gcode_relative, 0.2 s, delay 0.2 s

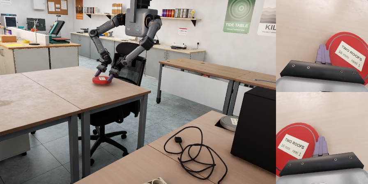R 468 -105 52, 71 2 -71, 3 -100 0, 0. L 471 96 54, 71 -1 -70, -1 -100 1, 0. Base. Camera 1678 1607 607, -69 -65 -32, -70 71 6

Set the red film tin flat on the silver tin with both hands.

T1 G91 G1 X28.1 Y0.5 Z29.4
T2 G91 G1 X28.0 Y0.6 Z29.5 A0.0 B0.0 C0.0 S0.3
